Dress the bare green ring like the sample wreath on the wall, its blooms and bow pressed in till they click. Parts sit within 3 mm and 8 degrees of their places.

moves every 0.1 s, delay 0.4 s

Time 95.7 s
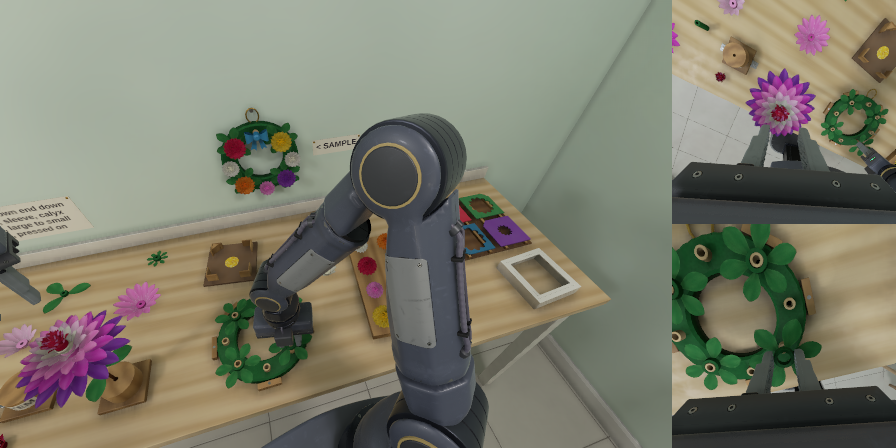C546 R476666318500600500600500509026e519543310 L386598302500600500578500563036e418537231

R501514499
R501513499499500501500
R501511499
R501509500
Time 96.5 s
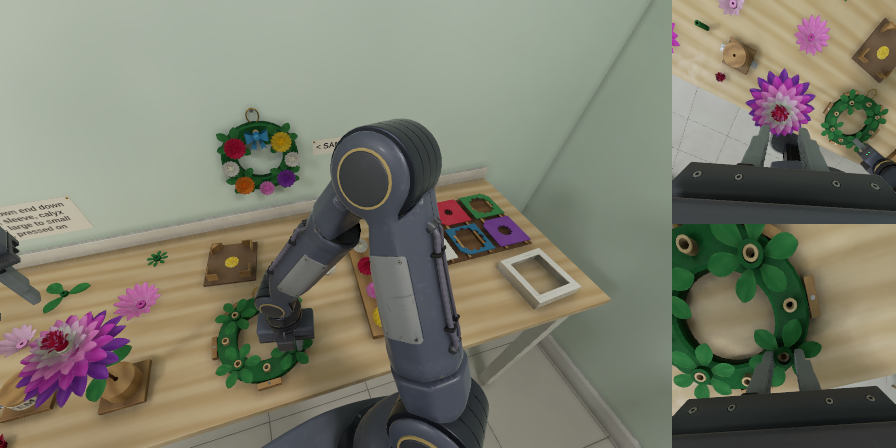C546 R476673318500600499600500509026e514546313 L386598302500600500578500563036e418537231

R500499499501500500510
hold
hold
hold
R501498500
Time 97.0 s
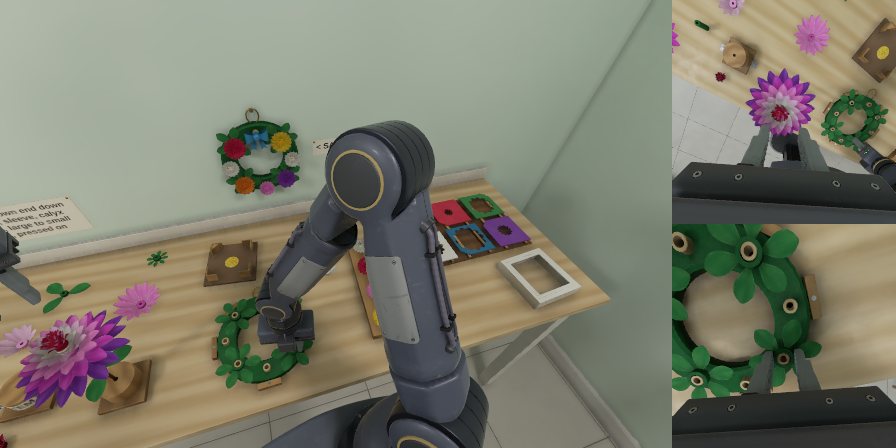C546 R476674318500600499600500509026e513546313 L386598302500600500578500563036e418537231

R501489500
R502477500500500500531
R508466501
R516462504
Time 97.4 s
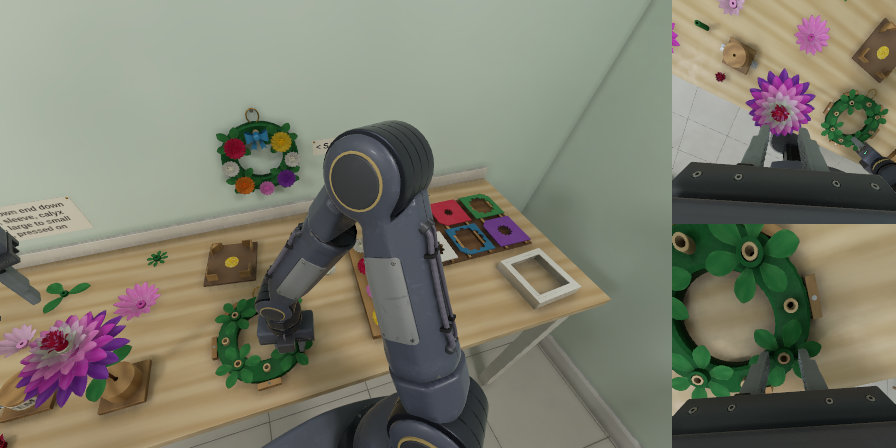C546 R476674318500600500600500509036e513546313 L386598302500600500578500563036e418537231

R530469509
R541481514
R548492516499499500500
R549498517
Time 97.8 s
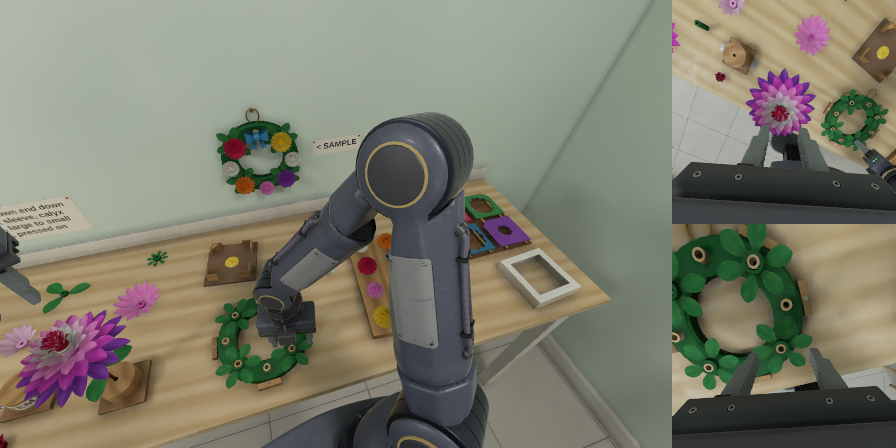C546 R478664318500600500600500509067e521542310 L387598302500600500578500563036e418537231

R550500516500499500500
R550500516
R549499516501499499500
R550500517
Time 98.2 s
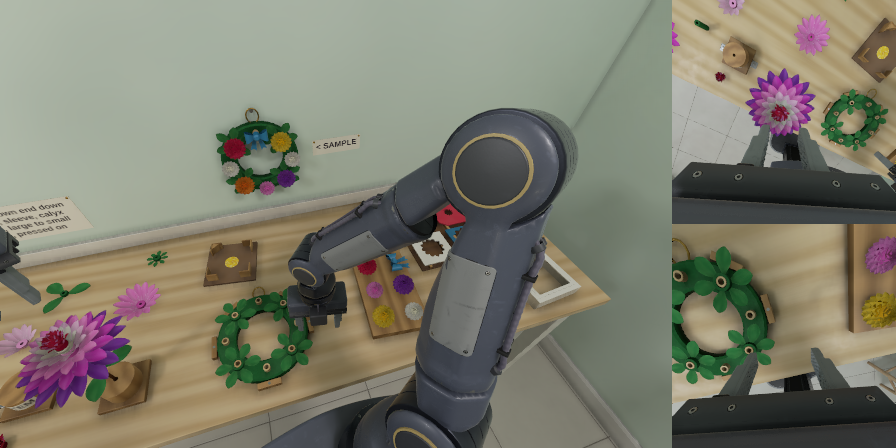C546 R494656324499600499599501510067e539538304 L386598302500600500578500563036e418537231

R547504516500499499500
R542508514
R530512510500499500500
R516513505
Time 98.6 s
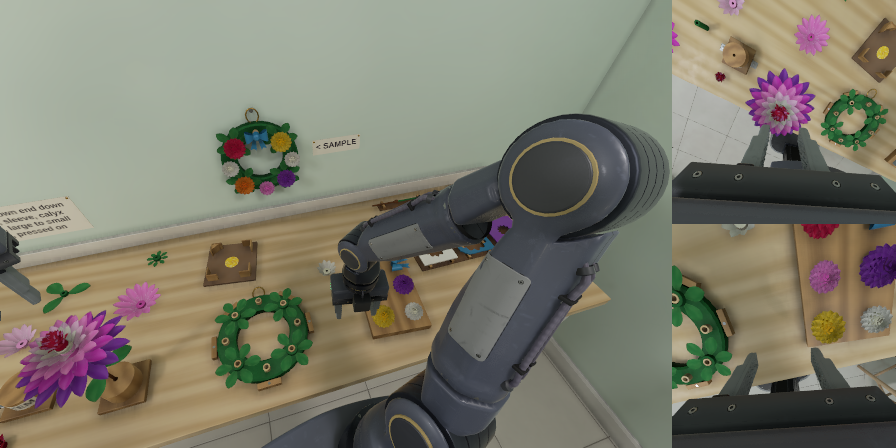C546 R518657332499600500599501512067e553538297 L386598302500600500578500563036e418537231

R507509502
hold
hold
hold
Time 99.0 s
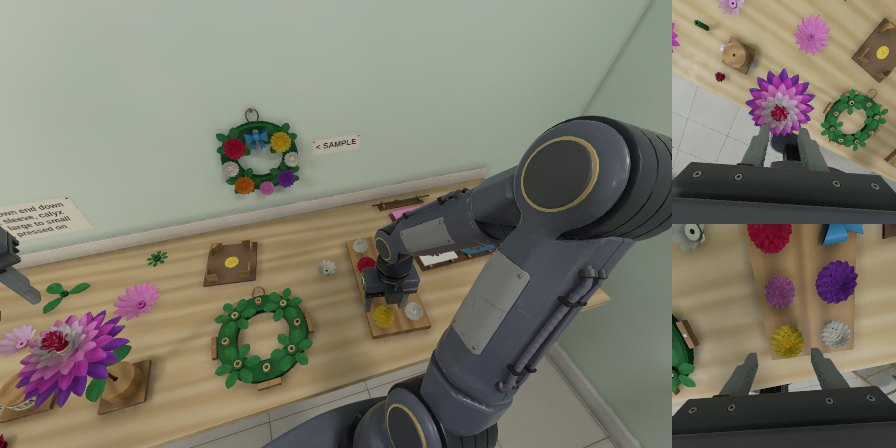C546 R530661337499600499599501513067e555539298 L386598302500600500578500563036e418537231

hold
hold
R499499499
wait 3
R500508498
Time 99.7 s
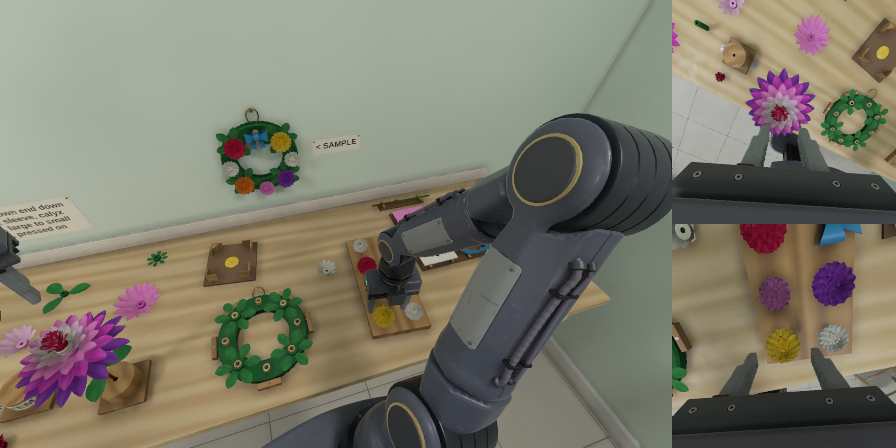C546 R531662337500600499599501513067e554539299 L386598302500600500578500563036e418537231

R500516498501500499500
R500523498
R500523499
R501520499
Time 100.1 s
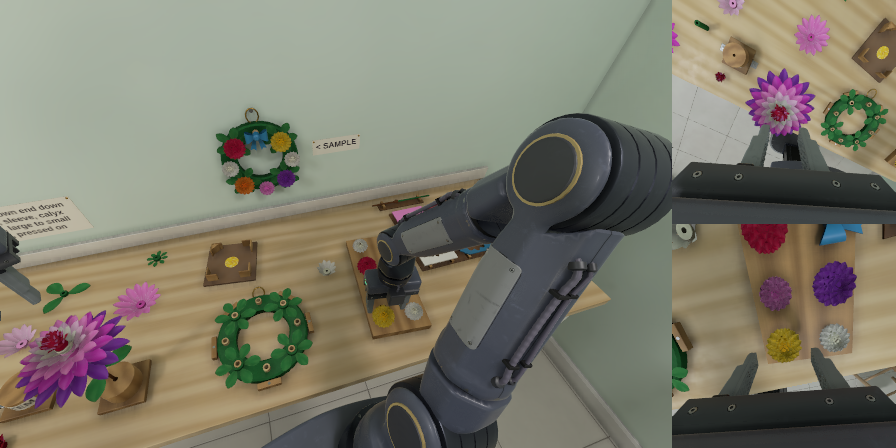C546 R530663337499600500599501513067e554539300 L386598302500600500578500563036e418537231

R501515499
R501508499
R500503499
hold
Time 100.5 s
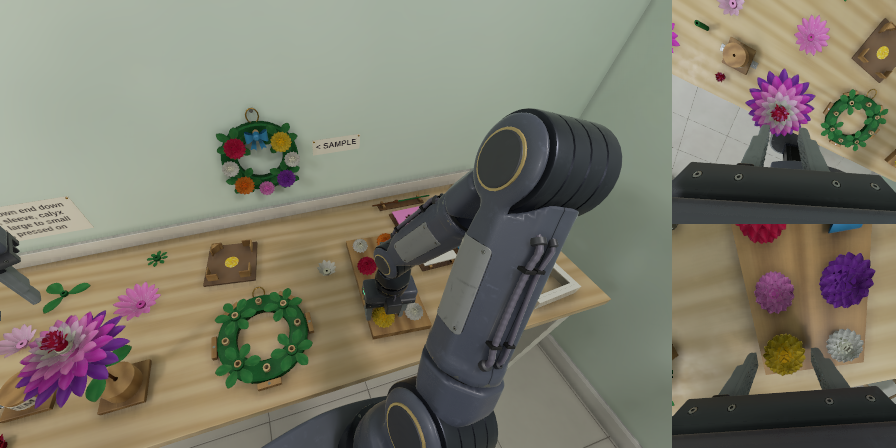C546 R530671336500600500599500513067e550541308 L386598302500600500578500563036e418537231

R500499500500500500475
hold
hold
hold
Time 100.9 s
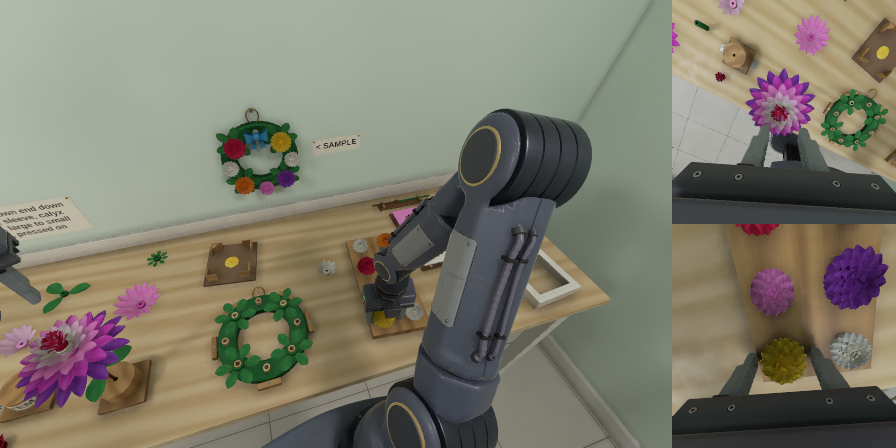C546 R531675336500600500599500513067e548544312 L386598302500600500578500563036e418537231

hold
hold
hold
hold
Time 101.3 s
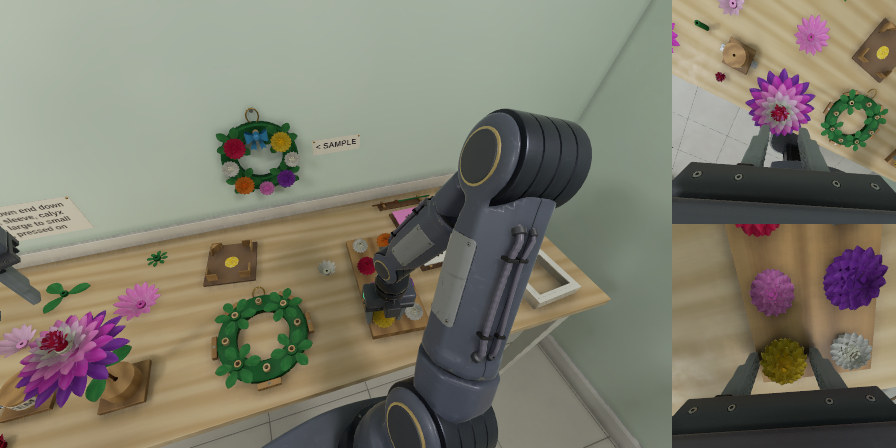C546 R531675336500600500599500513056e548544312 L386598302500600500578500563036e418537231

hold
hold
R500487499
R499473499500500500497
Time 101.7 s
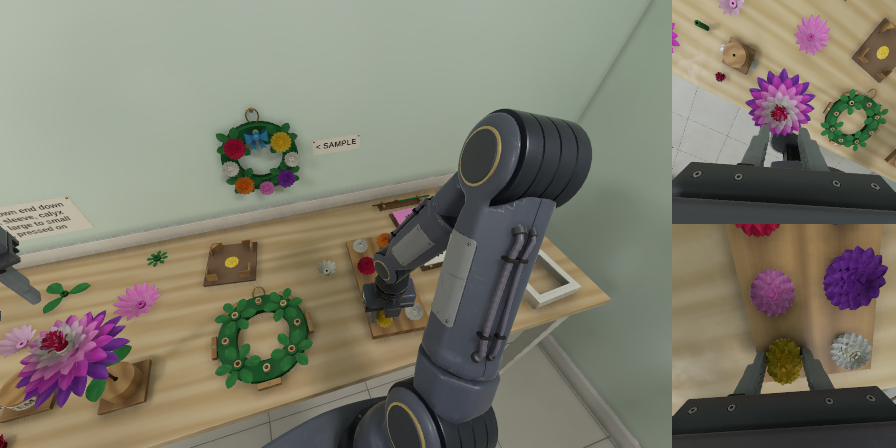C546 R531675337500600500599500513044e548544312 L386598302500600500578500563036e418537231

R494459500500500500496
R487455502500500500508
R471464506
R456477509500500500508
R446490511500500500508
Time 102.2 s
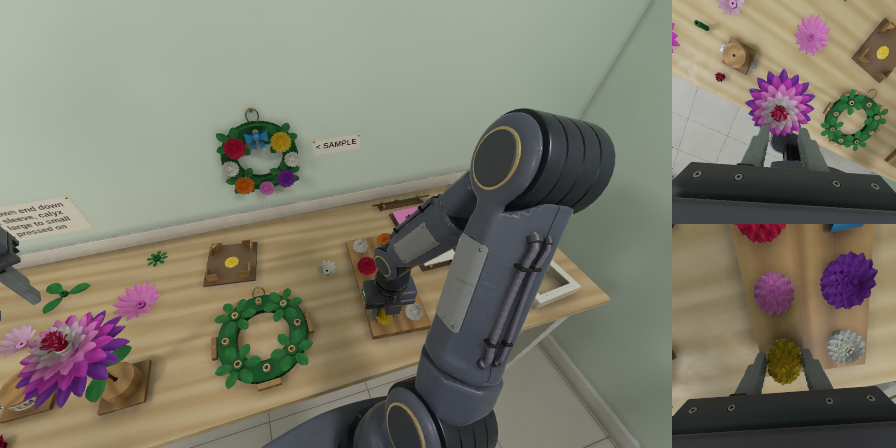C546 R530670336500600500599500513043e550541307 L386598302500600500578500563036e418537230

R445497511
R443499511
R444500511500500501500
R444500511
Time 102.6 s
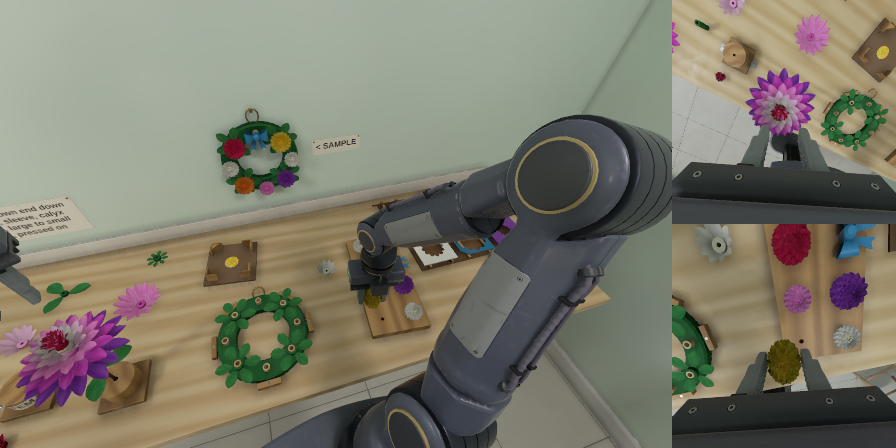C546 R519655339501600500599499513042e552538299 L386598302500600500578500563036e418537231

R446500511
R446500511
R449502510e467515518
R462505507
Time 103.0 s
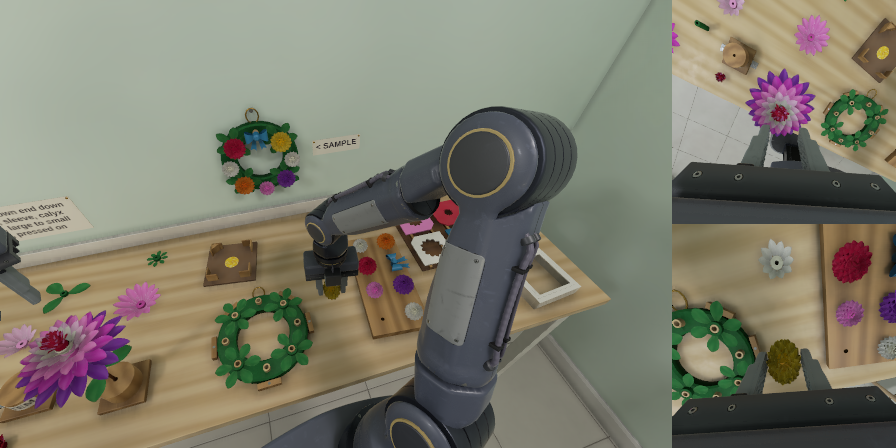C546 R496654344501600500599499513041e539541309 L386598302500600500578500563036e418537231

R475507505
R489504502
R497501500
hold
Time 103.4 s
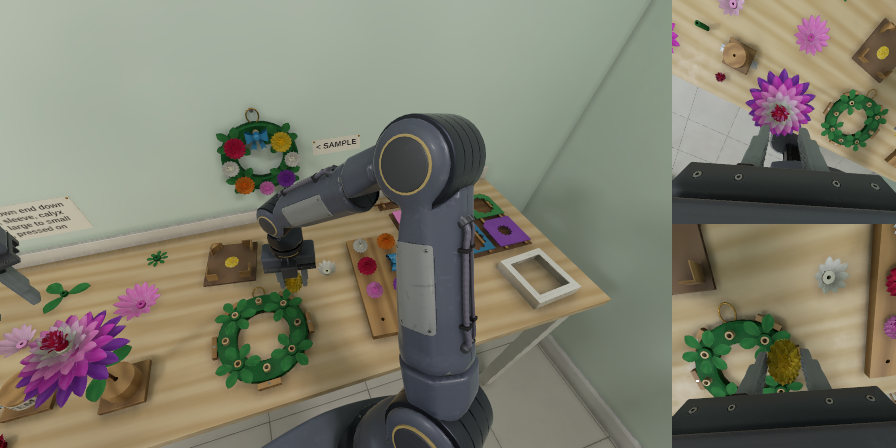C546 R474655349501600500599499513041e525546317 L387598302500600500578500563036e418537230

hold
hold
hold
R502499500
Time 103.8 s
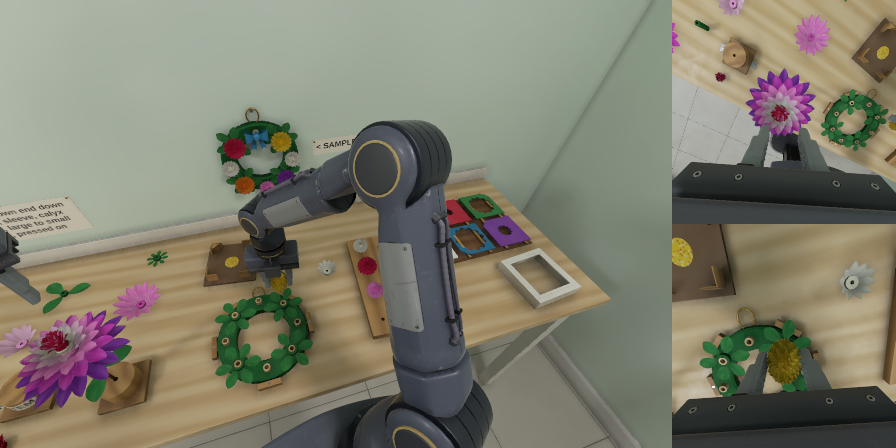C546 R467657350500600500599500513041e519549319 L387598302500600500578500563036e418537230

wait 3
R502507495500500500507
R502515491
R502522490
R501522492
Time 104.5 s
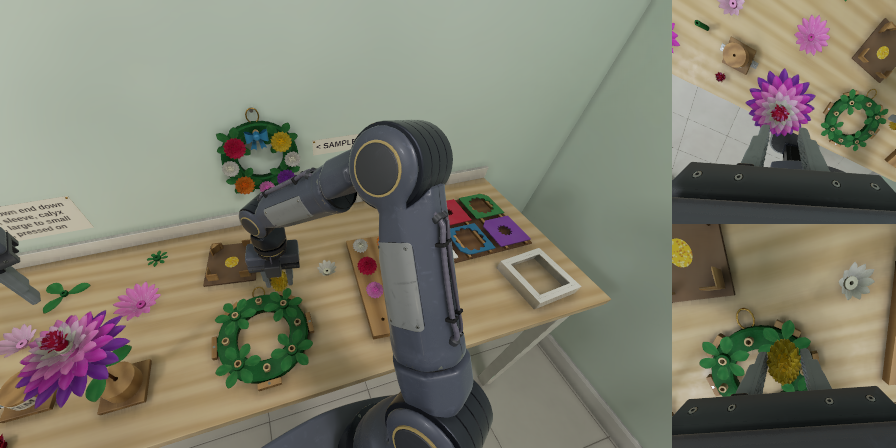C546 R467657351500600500599500513041e520549319 L387598302500600500578500563036e418537230

R502520495
R501516497500500500507
R501513499500500500507
R501511499500500500507
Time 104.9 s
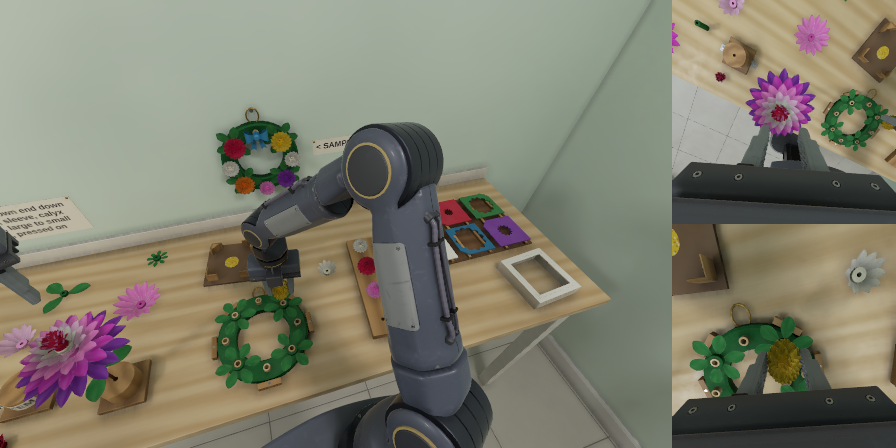C546 R467663348500600500599500513041e518550320 L387598302500600500578500563036e418537230

R501508500500500500507
R501507499500500500507
R501505500500500500507
R501505499500500500507
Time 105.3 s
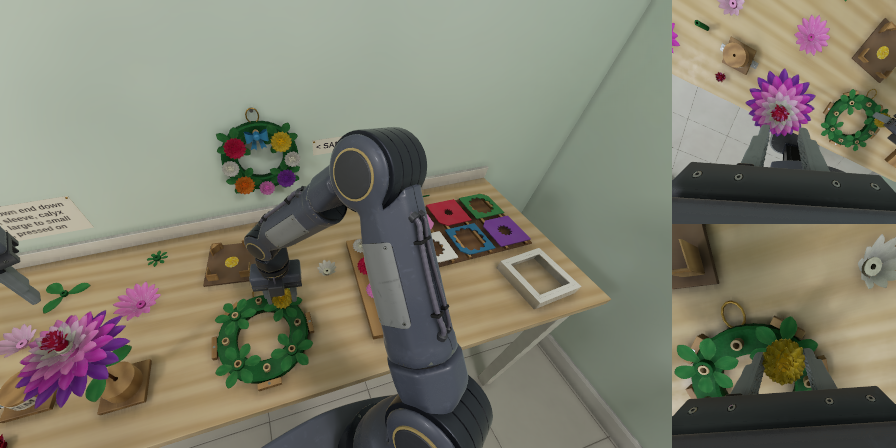C546 R468671347500600500599500513050e514553323 L387598302500600500578500563036e418537230

R501505500500500500507
hold
R501504500500500500507
hold
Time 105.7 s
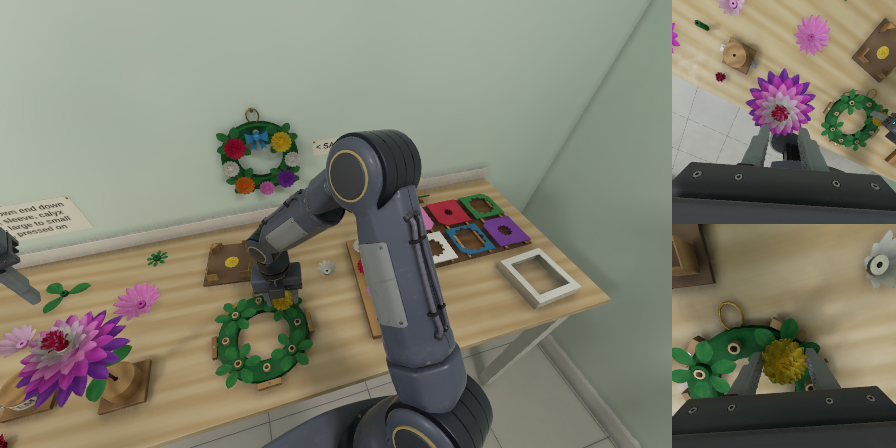C546 R467672347500600500599500513054e513554324 L386598302500600500578500563036e418537231

R501502499
R501499499
R501496499
R501495499
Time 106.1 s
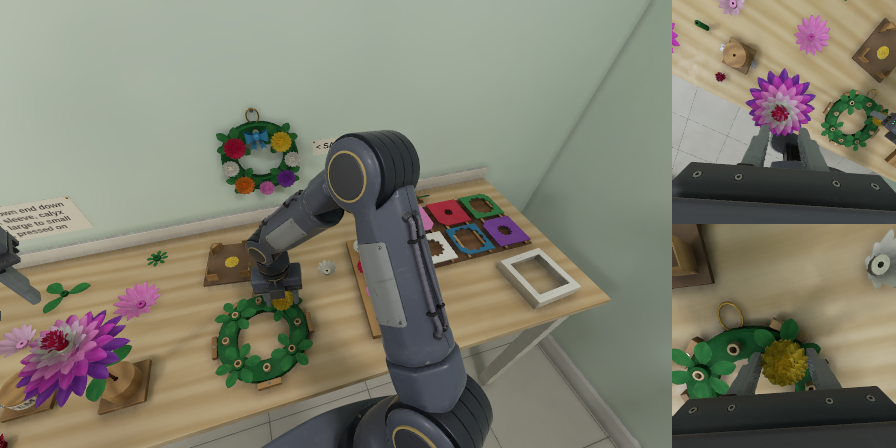C546 R467673347500600500599500513056e512554324 L386598302500600500578500563036e418537231

hold
hold
hold
R501500500500500501510
R501502500
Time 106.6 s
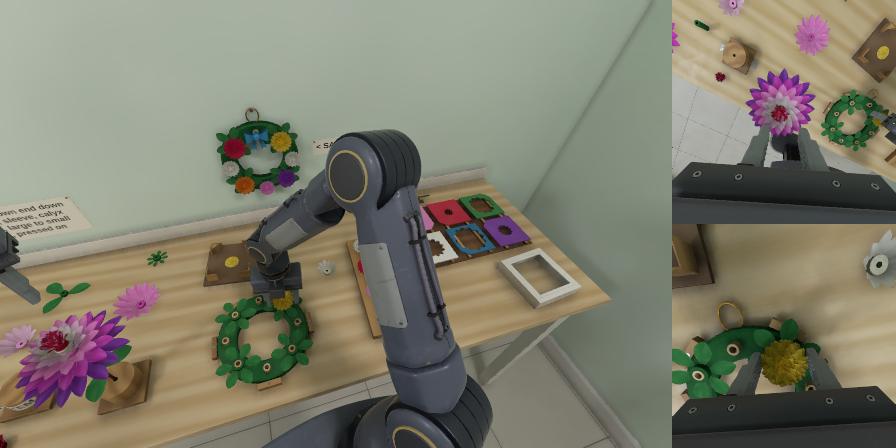C546 R468672347500600500599499513056e513554323 L387598302500600500578500563036e418537230

hold
hold
hold
R501498499
R501488499
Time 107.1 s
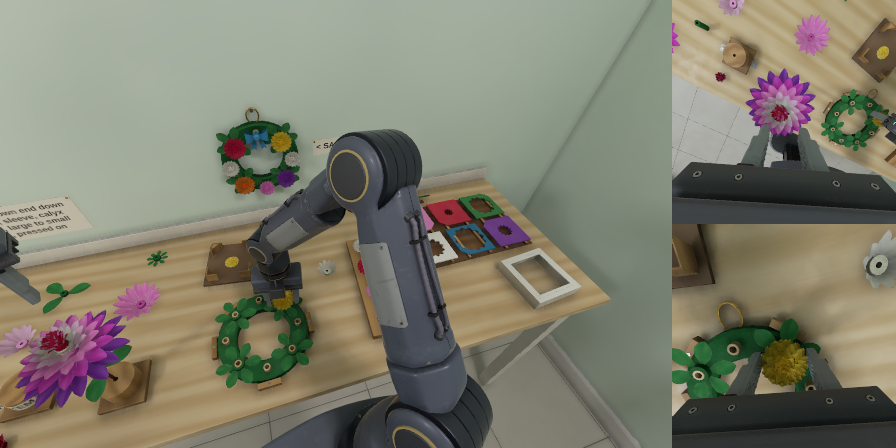C546 R468672347500600500599500513066e513554323 L387598302500600500578500563036e418537230

R502477499500499500497
R511466499
R522464498
R536473496
R547485496500501500497
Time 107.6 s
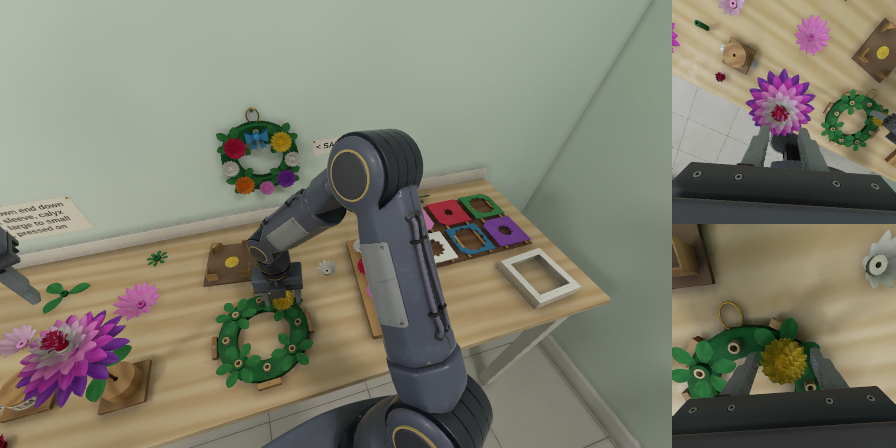C546 R468669347500600500599500513066e515552321 L387598302500600500578500563036e418537230

R553495496
R553499496500500499497
R554500495
R554499495
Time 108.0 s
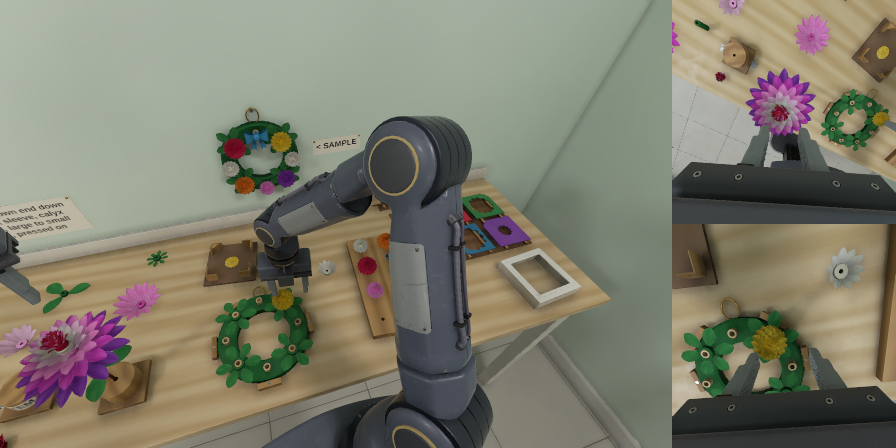C546 R479657346499600500599500513060e530544315 L387598302500600500578500563036e418537230

R553499496
R554499496
R554500495
R553500495
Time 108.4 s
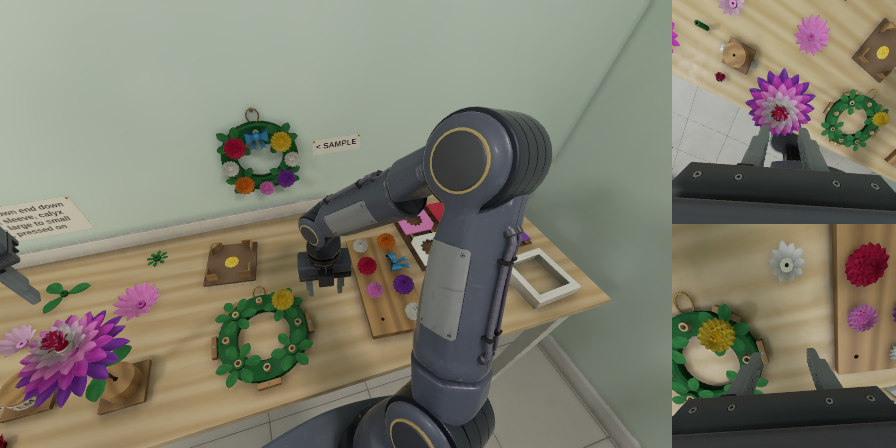C546 R498657345500600500599500513057e540541310 L386598302500600500578500563036e418537230

R552500495
R552500496
R551503496
R546507496
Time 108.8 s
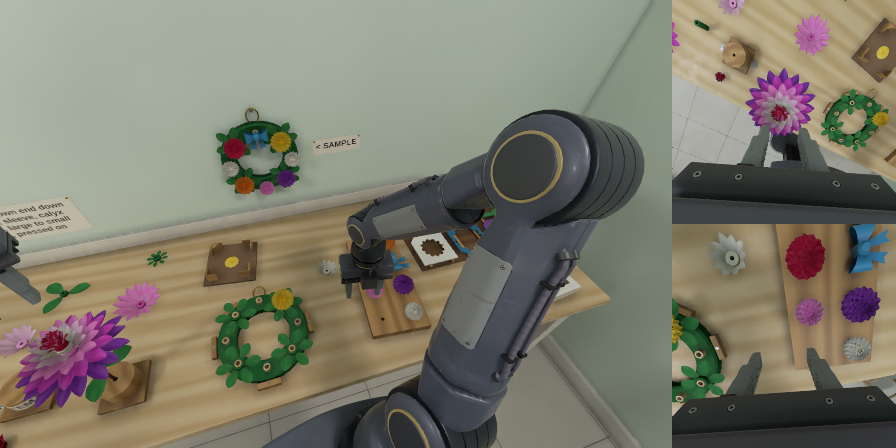C546 R520657343500600500599500513057e551539301 L386598302500600500578500563036e418537231

R531512497
R518514498
R507509499
R503503499
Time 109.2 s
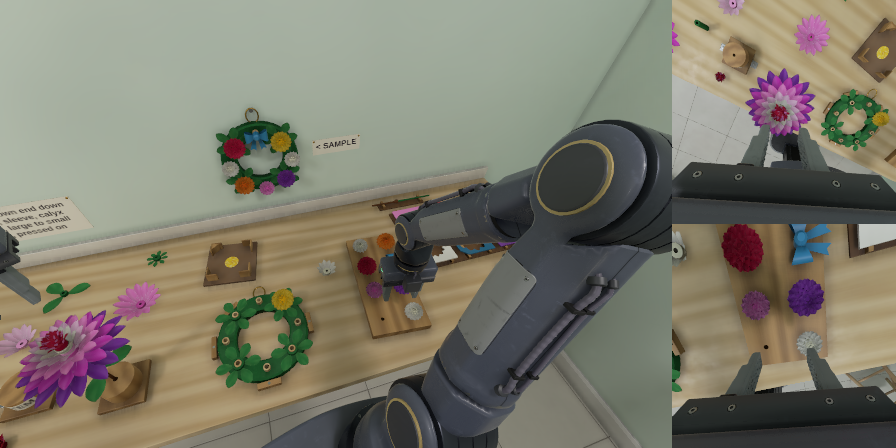C546 R541657341500600500599500513057e558538294 L386598302500600500578500563036e418537231

R500500499500500500500
hold
hold
hold
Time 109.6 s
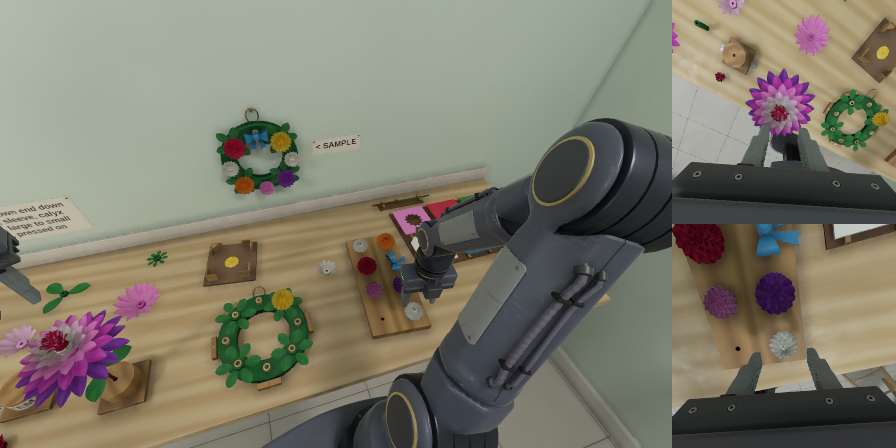C546 R550662341500600500599500513057e558539296 L386598302500600500578500563036e418537231

hold
hold
R499499499
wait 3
R501507499
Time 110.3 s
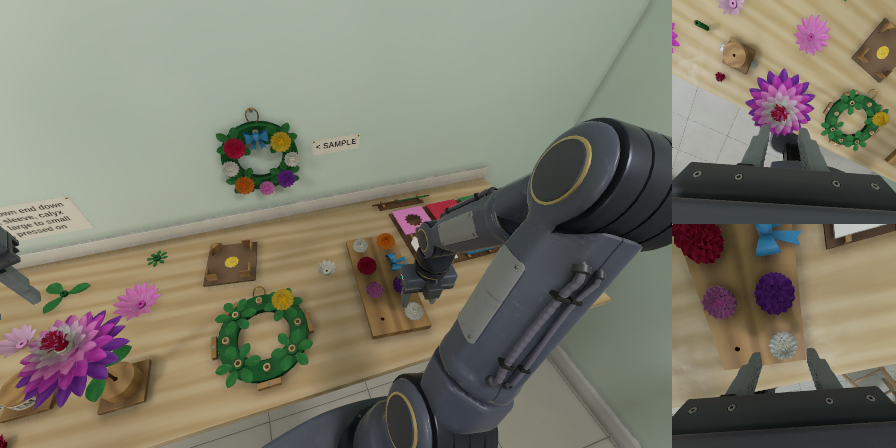C546 R550662341500600500599500513057e558539297 L386598302500600500578500563036e418537231

R501516499
R500522499
R500523499
R500520498
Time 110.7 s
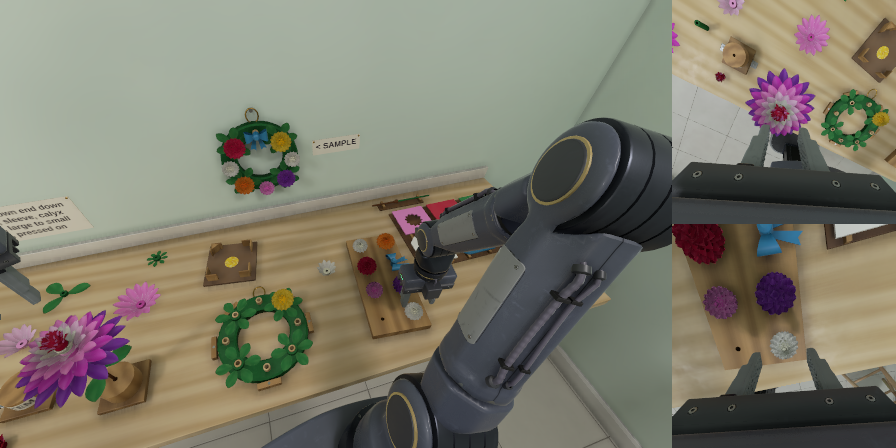C546 R550663341500600500599500513057e558539298 L386598302500600500578500563036e418537231

R500515498
R500508499
hold
hold
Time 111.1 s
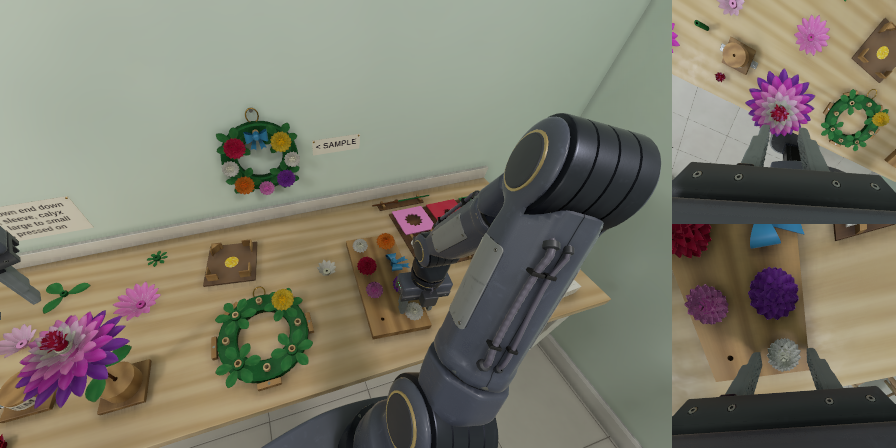C546 R550673340500600500599500513057e556543307 L386598302500600500578500563036e418537231

R501499499500500500477
hold
hold
hold
hold
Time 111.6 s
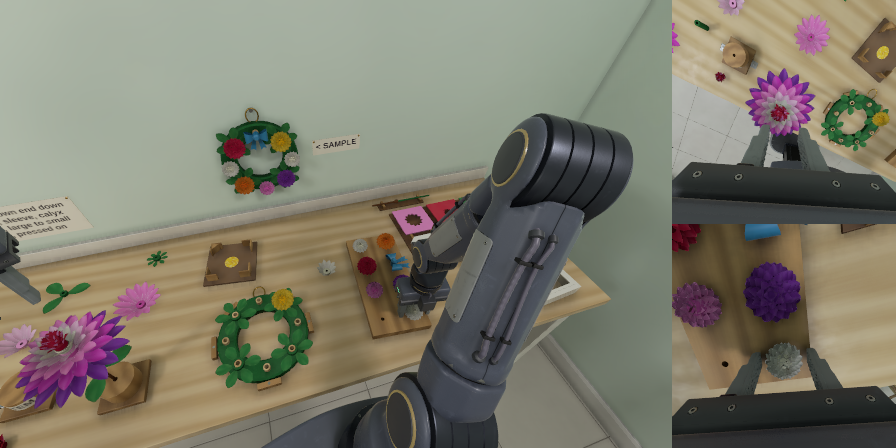C546 R550675340500600500599500513057e556544310 L386598302500600500578500563036e418537231

hold
hold
hold
hold
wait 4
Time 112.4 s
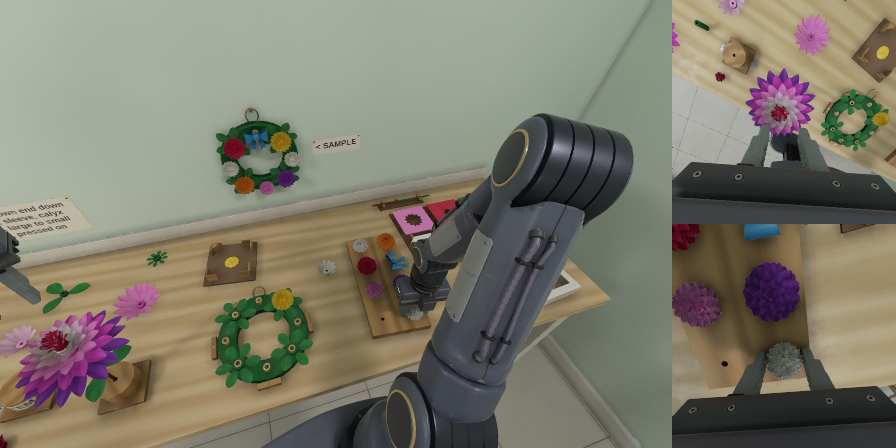C546 R550675340500600500599500513044e556544310 L386598302500600500578500563036e418537231

hold
R500487499500500500497
R499474499500500500496
R495461500501500500508
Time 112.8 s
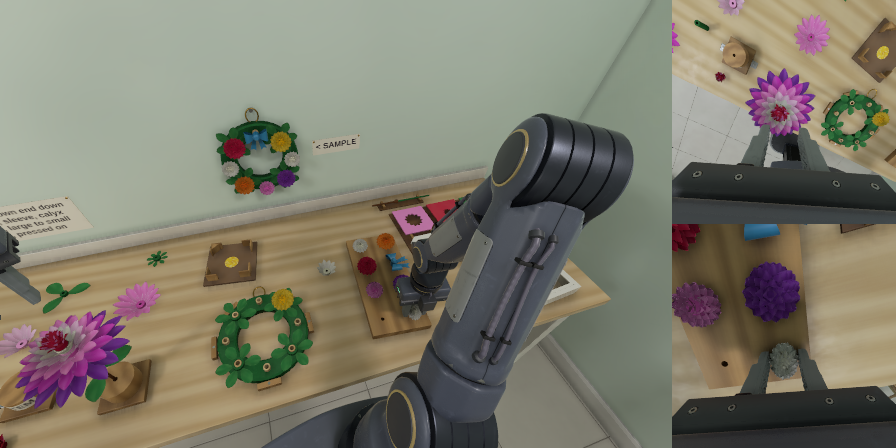C546 R550675340500600500599500513035e556544310 L386598302500600500578500563036e418537231

R488455499
R473462497500500500508
R458474496
R449488496
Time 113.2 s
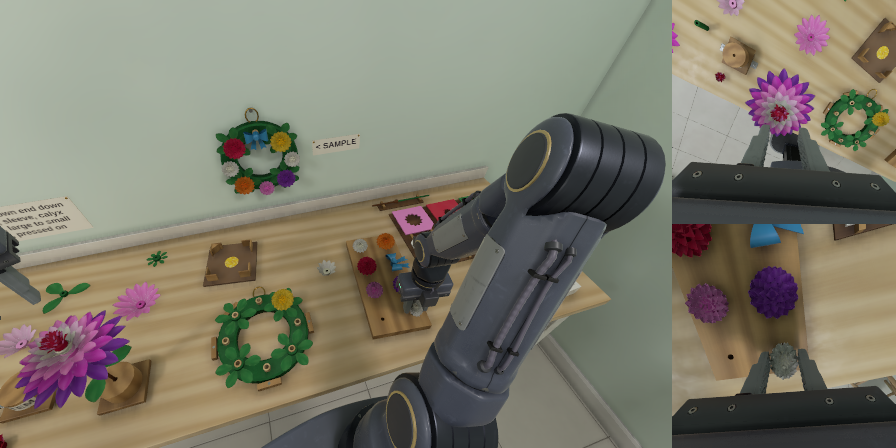C546 R550668340500600500599500513034e557542304 L386598302500600500578500563036e418537231

R446496496
R446500496
R445500495
R445500495
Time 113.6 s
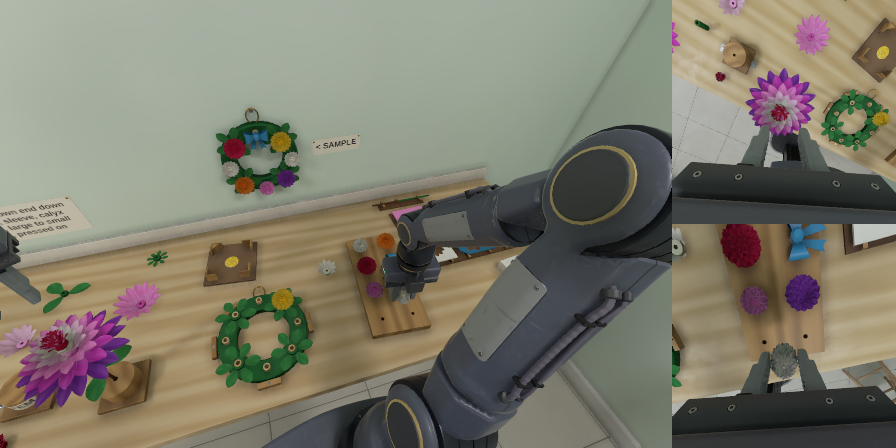C546 R537654340501600501599499513034e558537291 L386598302500600500578500563036e418537231

R445500496
R445500496
R445499496
R446500496500500501500e469508519
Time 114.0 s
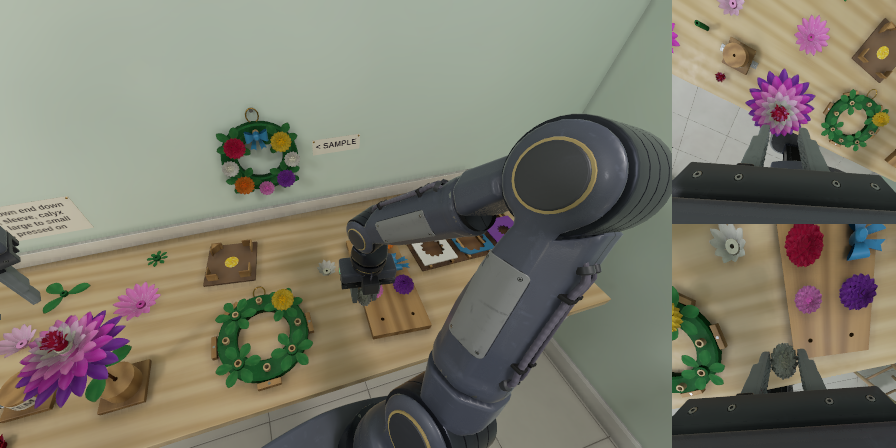C546 R511654338501600500599499513033e550538301 L386598302500600500578500563036e418537231

R452502496
R464506497
R476507497
R489505498
